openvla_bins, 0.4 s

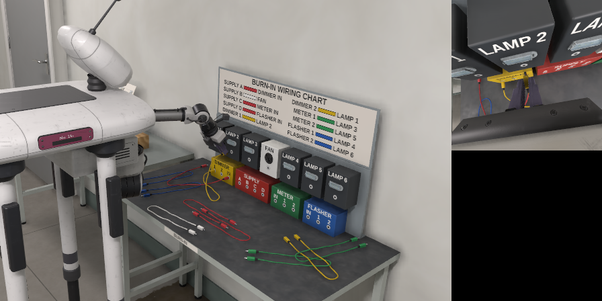R -10 0 2122, 40 65 65, 66 29 -69, 10. Camera 922, 4 -93 -35

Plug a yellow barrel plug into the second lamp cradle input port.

142 124 139 128 128 128 0
